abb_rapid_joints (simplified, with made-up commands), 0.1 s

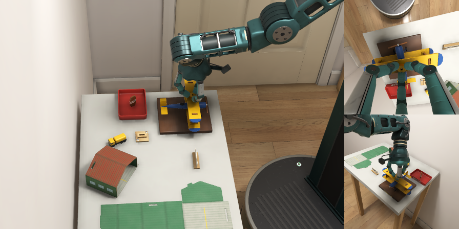R joints 22 38 43 -30 -108 -50, 469 -215 101, 0 0 -100, 91 42 0, 14, tips 0 -16 152, 13 8 151, -13 7 150. Torso joints 822. Base. Camera 1143 824 1362, -34 -58 -74, -88 47 4
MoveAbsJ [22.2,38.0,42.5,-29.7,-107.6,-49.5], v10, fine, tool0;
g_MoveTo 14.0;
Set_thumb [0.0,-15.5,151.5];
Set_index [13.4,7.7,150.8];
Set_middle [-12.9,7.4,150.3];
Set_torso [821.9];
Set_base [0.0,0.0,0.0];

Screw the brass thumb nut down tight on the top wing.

MoveAbsJ [21.4,34.9,48.8,-33.3,-106.3,-58.0], v300, fine, tool0;
g_MoveTo 14.9;
Set_thumb [0.0,-16.1,151.3];
Set_index [14.0,7.5,150.5];
Set_middle [-13.7,7.3,150.2];
